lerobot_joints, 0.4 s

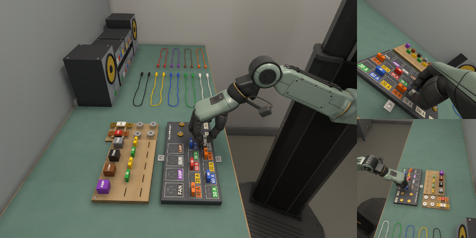R joints 77 -13 122 7 -70 -11, 218 -387 57, 2 -5 -100, 42 -91 5, 2, tips 20 46 148, 31 68 150, 8 67 150, -14 51 68. Torso joints 754. Base. Camera 692 -286 525, -72 -29 -63, -39 92 2
{"j1.pos": 76.6, "j2.pos": -13.0, "j3.pos": 122.3, "j4.pos": 7.5, "j5.pos": -69.9, "j6.pos": -11.4, "grip.pos": 2, "thumb_x.pos": 19.7, "thumb_y.pos": 45.7, "thumb_z.pos": 148.2, "index_x.pos": 31.2, "index_y.pos": 67.7, "index_z.pos": 149.7, "middle_x.pos": 7.8, "middle_y.pos": 66.9, "middle_z.pos": 149.6, "ring_x.pos": -13.5, "ring_y.pos": 51.4, "ring_z.pos": 67.7, "t1.pos": 753.7, "forward.pos": 0.0, "left.pos": 0.0, "turn_left.pos": 0.0}

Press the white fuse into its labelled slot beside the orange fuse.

{"j1.pos": 76.6, "j2.pos": -13.2, "j3.pos": 121.0, "j4.pos": 7.6, "j5.pos": -68.5, "j6.pos": -11.6, "grip.pos": 0, "thumb_x.pos": 21.5, "thumb_y.pos": 64.9, "thumb_z.pos": 141.6, "index_x.pos": 28.6, "index_y.pos": 58.2, "index_z.pos": 145.8, "middle_x.pos": 7.1, "middle_y.pos": 57.3, "middle_z.pos": 144.8, "ring_x.pos": -13.5, "ring_y.pos": 51.0, "ring_z.pos": 67.9, "t1.pos": 753.7, "forward.pos": 0.0, "left.pos": 0.0, "turn_left.pos": 0.0}
